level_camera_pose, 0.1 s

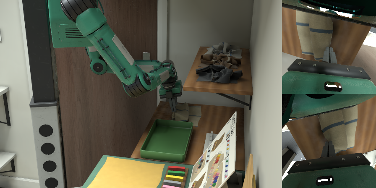R 165 778 1836, 20 98 -5, 95 -21 -24, 2. L 180 787 1943, 21 98 -5, -95 22 23, 2. Base. Camera 1629, 0 35 94, 100 1 0
R541694709520598495595479476002 L545697736521598495405522523002 B500500500

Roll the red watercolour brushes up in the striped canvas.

R539693710521598495595479477000 L543696737522597494405522522000
